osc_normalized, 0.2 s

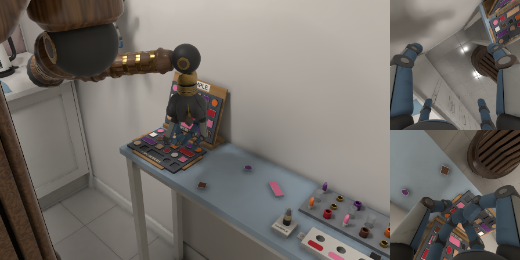R 445 -258 117, 4 0 -100, 25 97 0, 25, tips 0 -22 179, 34 0 132, 0 22 179, 17 0 149. L 642 258 329, 0 0 -100, 0 -100 0, 195, tips 0 110 179, 110 0 179, 0 -110 179, -110 0 179. Base. Camera -353 -693 709, 76 39 -52, 46 -89 0

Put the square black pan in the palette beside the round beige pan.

[-0.052, -0.300, -0.001, -0.008, -0.005, 0.003, 0.74, 0.000, 0.000, 0.000, 0.000, 0.000, 0.000, 0.000, 0.000, 0.000, 0.000, 0.000, 0.000, 0.000, 0.000, 0.000, 0.000, 0.000, 0.000, -1.00, 0.000, 0.000, 0.000, 0.000, 0.000, 0.000, 0.000, 0.000, 0.000, 0.000, 0.000, 0.000, 0.000, 0.000, 0.000]
